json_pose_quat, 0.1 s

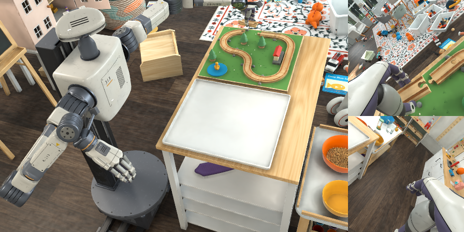R 356 -395 1073, 0 0 -100, 100 0 0, 96, tips 15 -12 123, 21 106 124, 4 106 125, -13 107 122, -28 104 102. L 499 768 906, 1 0 -100, -13 -99 0, 35, tips 16 -22 124, 23 -72 125, 7 -72 125, -10 -43 56, -22 -42 50. Base. Camera 920 -946 2069, -34 60 -72, 92 37 -13
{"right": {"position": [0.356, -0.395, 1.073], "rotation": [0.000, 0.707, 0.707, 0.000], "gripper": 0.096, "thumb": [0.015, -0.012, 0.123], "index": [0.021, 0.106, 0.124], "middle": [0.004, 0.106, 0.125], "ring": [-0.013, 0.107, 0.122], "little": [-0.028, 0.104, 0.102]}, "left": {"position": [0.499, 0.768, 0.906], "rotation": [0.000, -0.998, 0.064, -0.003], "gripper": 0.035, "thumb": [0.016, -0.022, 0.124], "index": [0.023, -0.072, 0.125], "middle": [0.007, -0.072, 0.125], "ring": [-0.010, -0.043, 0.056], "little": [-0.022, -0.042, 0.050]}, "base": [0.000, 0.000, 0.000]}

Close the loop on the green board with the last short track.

{"left": {"position": [0.501, 0.789, 0.865], "rotation": [0.007, -1.000, -0.001, -0.003], "gripper": 0.020, "thumb": [0.017, -0.039, 0.120], "index": [0.022, -0.062, 0.123], "middle": [0.006, -0.063, 0.122], "little": [-0.021, -0.041, 0.051]}}
